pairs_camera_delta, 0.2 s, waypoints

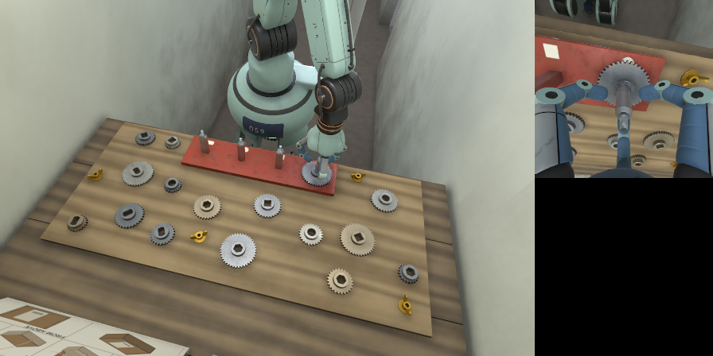R 141 -32 854, -3 59 80, 83 46 -31, 45, tips 0 -31 132, 26 15 132, -26 15 132. Base. Camera 730, 3 -59 -81

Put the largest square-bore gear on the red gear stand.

position x=+5 y=-25 z=-45 grip=+2 thumb thumb_x=+0 thumb_y=+0 thumb_z=+0 index index_x=+1 index_y=+1 index_z=+0 middle middle_x=-1 middle_y=+1 middle_z=+0 | base forward=+0 left=+0 turn_left=+0.0
